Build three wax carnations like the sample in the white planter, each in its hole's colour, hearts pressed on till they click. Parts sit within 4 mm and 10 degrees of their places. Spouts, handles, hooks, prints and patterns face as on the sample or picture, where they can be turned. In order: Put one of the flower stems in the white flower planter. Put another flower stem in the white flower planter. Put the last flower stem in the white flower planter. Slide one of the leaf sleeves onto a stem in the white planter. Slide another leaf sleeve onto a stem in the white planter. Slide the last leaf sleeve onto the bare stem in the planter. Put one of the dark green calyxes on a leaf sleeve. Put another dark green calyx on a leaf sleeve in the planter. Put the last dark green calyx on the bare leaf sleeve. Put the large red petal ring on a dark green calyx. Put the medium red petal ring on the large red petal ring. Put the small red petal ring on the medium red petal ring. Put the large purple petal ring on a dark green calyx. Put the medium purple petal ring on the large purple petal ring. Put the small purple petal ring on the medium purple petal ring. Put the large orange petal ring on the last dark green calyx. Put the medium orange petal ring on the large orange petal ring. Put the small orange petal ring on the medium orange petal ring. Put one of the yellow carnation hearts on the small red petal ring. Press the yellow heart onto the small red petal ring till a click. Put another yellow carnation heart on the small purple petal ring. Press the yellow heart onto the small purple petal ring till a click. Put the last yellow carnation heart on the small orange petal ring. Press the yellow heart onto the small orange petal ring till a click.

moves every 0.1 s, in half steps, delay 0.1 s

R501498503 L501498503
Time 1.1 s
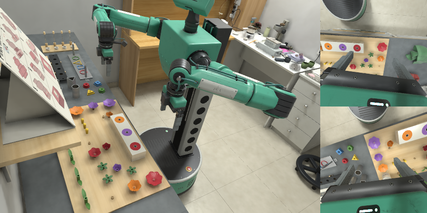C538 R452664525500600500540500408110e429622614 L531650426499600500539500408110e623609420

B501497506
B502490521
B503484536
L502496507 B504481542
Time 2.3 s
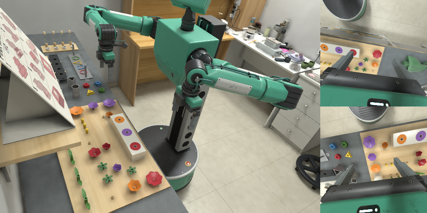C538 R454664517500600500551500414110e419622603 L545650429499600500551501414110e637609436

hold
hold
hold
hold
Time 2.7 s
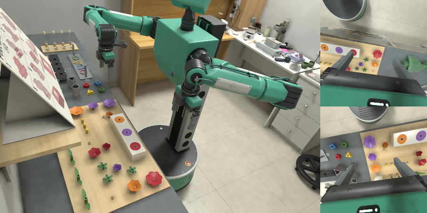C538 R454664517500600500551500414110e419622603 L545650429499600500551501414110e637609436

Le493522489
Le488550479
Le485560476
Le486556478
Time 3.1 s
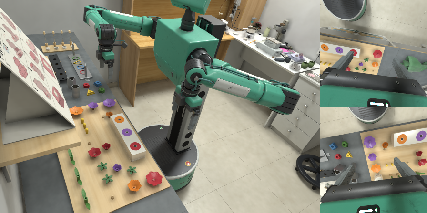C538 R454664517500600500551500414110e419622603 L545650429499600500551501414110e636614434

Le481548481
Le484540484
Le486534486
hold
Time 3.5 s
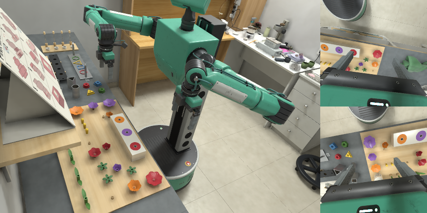C538 R454664517500600500551500414110e419622603 L545650429499600500551501414110e634624430

Le489522490
hold
Le491516490
hold
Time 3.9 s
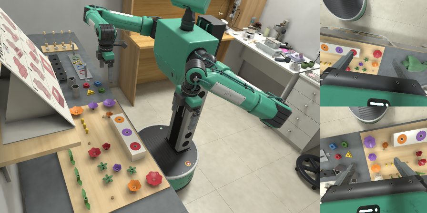C538 R454664517500600500551500414110e419622603 L545650429499600500551501414110e632628429

hold
Le492510493
hold
hold
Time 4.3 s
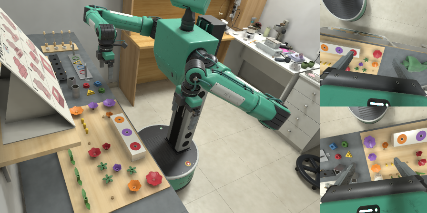C538 R454664517500600500551500414110e419622603 L545650429499600500551501414110e632630429

R494498517 L485504507499500502460
R483498536 L464514511499500504460
R464500566 L433526516496500505460
R452500589 L405538522493500508460
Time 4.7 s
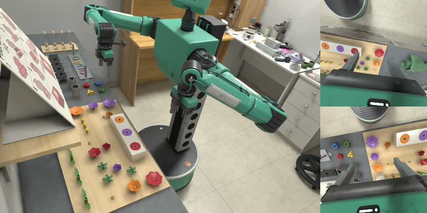C538 R451664522500600500551500414110e418623607 L539653430498600500551501414070e628632426

R444500605500502500500 L389546526492500512460
R441498613e503508622 L382548528493500514460e413500469
R441498613e513506624 L382548526492500516460e418488479
R444498612e520512617 L372550527489500519472
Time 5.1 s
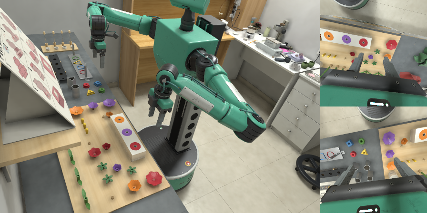C538 R438664545500600500551500414110e417625632 L515663435490599494551500414045e608640418

R444500605500502500500e527510609 L374552527489502519500
R447500596 L379550525489502519500
R462498571 L381548524489500519500
R478498543 L382548522489500519500
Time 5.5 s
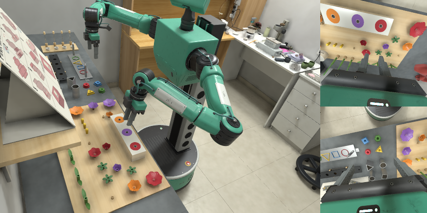C538 R425664567500600499550499413110e423627657 L487675440476596486550500413027e586644415

R491498518 L380548521488500521500
L380550521489500519500
R502498501 L379548523491500520500
L381546524491500518500
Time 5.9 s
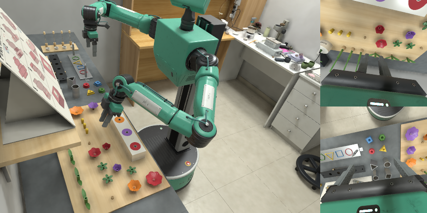C538 R423664571500600500550500413110e425628662 L459686445463591479550500413027e564654417

L382548522490500516500
L382546522490500516500
L388546522493500514500
L400542518494502511500
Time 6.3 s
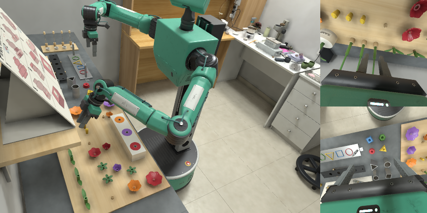C538 R423664571500600500550500413110e425628662 L432696451453584473550500413027e544662425

L428530513
L458518506499500504500
L483506500
hold
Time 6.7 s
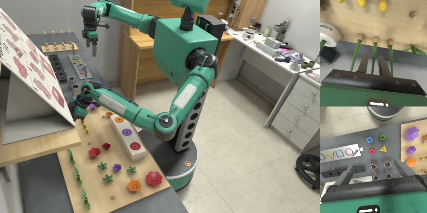C538 R423664571500600500550500413110e425628662 L418702453451582472550500413027e531667433

hold
hold
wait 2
R504498499
R506496500 L504496499
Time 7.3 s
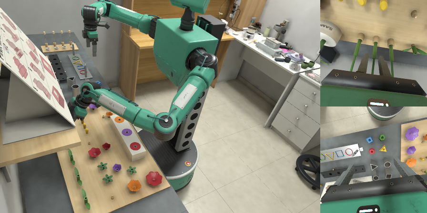C538 R423664571500600500550500413110e425628662 L418703453450582472550500413027e531667433

R504496499
hold
L503498499
hold
L501504498
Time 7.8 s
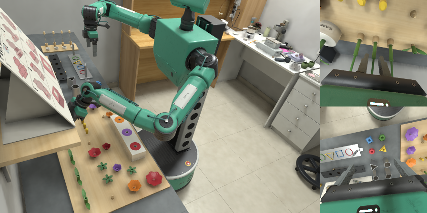C538 R423664571500600500550500413110e425628662 L418702453450582472550500413027e531667433

L498512495
L492520493
L487528489498500499500e488504509
L486528491
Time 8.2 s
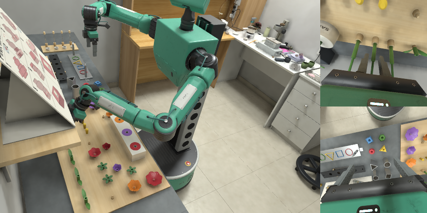C538 R423664571500600500550500413110e425628662 L416706452450582472550500413027e531668434

L490520492
L495510496
L499502497
hold
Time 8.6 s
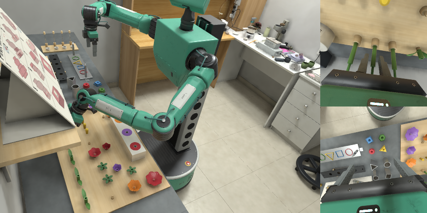C538 R423664571500600500550500413110e425628662 L414710450450582471550499413027e529669435

hold
L502498501500500500482
hold
hold
hold
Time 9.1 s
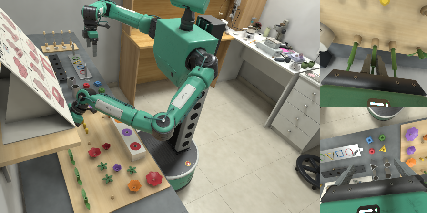C538 R423664571500600500550500413110e425628662 L414710450450582471550499413011e529669435

L504494499
L504480499
L504460499
L510426501
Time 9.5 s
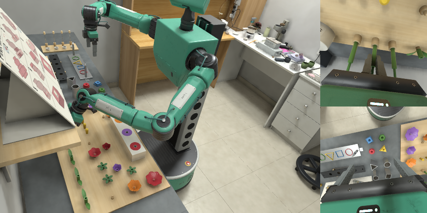C538 R423664571500600500550500413110e425628662 L414709450450582471550499413011e529668435

L522402504e502458484
L558408510e528462470
L596434515e556478461
L619472517e578498460
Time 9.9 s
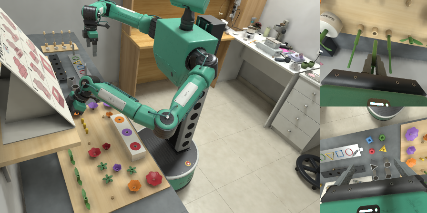C538 R423664571500600500550500413110e425628662 L420691451450582471550499413011e532661430

L627502519e587506463
L631516521e592510469
L631520521e594510474
L632520521e597504477
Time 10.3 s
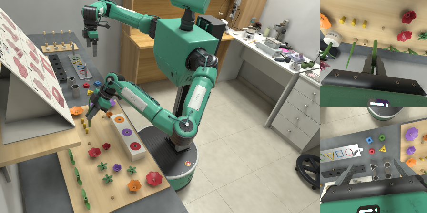C538 R424664571500600500550500413110e425628662 L447689456450582471550499413011e551661422

L631520521e598498482
L624520521e596494487
L614518519e590492492
L586514516e567492496
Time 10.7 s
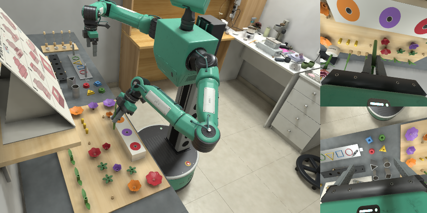C538 R424664571500600500550500413110e425628662 L475693460450581471550499413011e574660418

L552510510
L524504504
hold
hold
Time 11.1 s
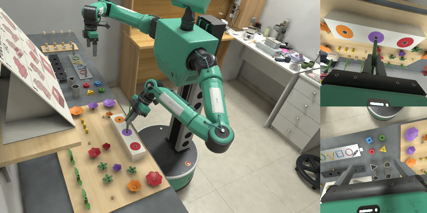C538 R424664571500600500550500413110e425628662 L488695463450582471550499413011e585659417

hold
hold
hold
L501500503
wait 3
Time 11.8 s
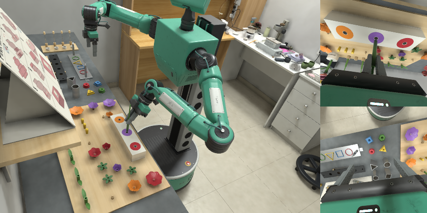C538 R424664571500600500550500413110e425628662 L488695463451582471550499413011e584659417

L502500501
L500504500
L500506500
L501508503
L501514503
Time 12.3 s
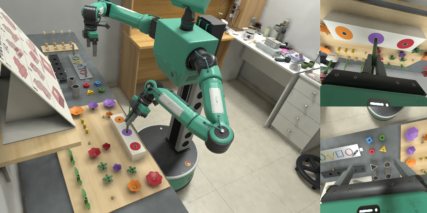C538 R424664571500600500550500413110e425628662 L488696463451582471550499413011e584659417

L502516501
L502510501
hold
hold
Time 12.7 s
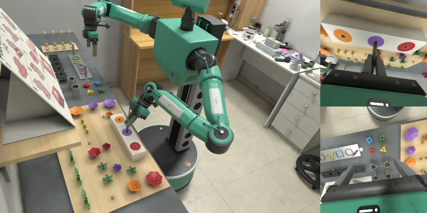C538 R424664571500600500550500413110e425628662 L488699463451582471550499413011e585661418

hold
L502512501
L502524501
L502528501
L501528503
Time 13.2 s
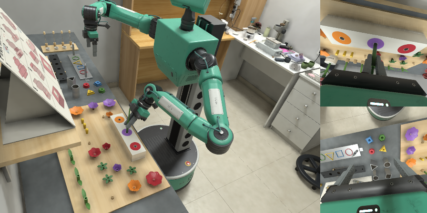C538 R424664571500600500550500413110e425628662 L488702463451582471550499413011e585662418

L501524503
L504518501
hold
L501502503
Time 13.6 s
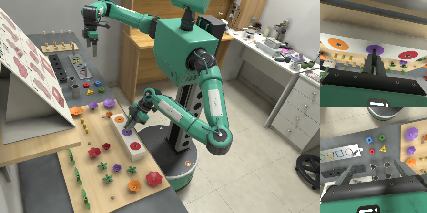C538 R424664571500600500550500413110e425628662 L488708463450582471550499413011e586664419

hold
hold
L501498503500500500517
hold
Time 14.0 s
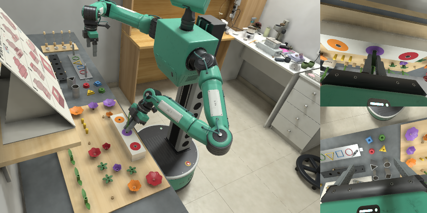C538 R424664571500600500550500413110e425628662 L488708463451582471550499413011e586664419

L502498501
hold
L502496501
L502480501
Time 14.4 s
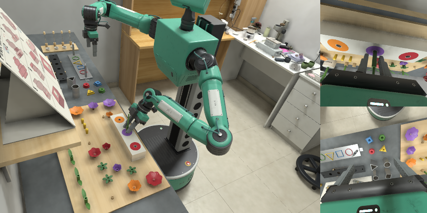C538 R424664571500600500550500413110e425628662 L488708463451582471550499413028e586664419

L502458501
L500424500e487468489
L500394500e479456486
L502376501e472454490
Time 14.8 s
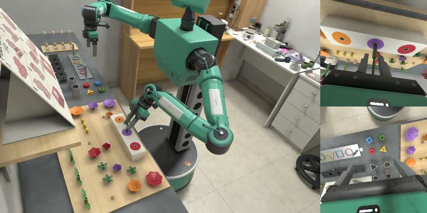C538 R424664571500600500550500413110e425628662 L488699463450582471550499413028e585661418

L497374503e464452489
L470394502
L438426501
L408484503
